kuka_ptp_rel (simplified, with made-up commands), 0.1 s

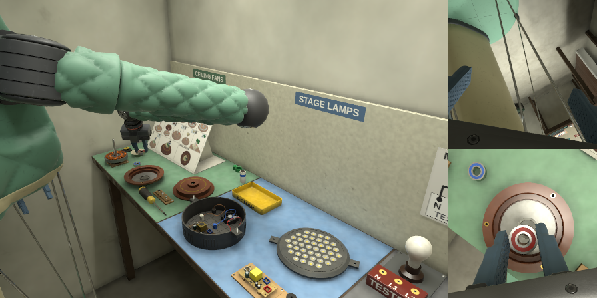R joints 70 33 -98 124 47 -77 -110, 585 28 141, 30 15 -94, 46 -89 0, 31. L joints -42 34 6 131 71 -85 42, 244 279 -8, -16 -65 -74, 51 -70 50, 110. Torso joints 869. Base. Camera -295 -895 679, 79 46 -41, 50 -87 -2

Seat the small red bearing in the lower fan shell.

R: PTP_REL {A1 -1.28, A2 -0.13, A3 -0.97, A4 -1.06, A5 -2.09, A6 1.26, A7 -0.09}
R: GRIP(0.3)
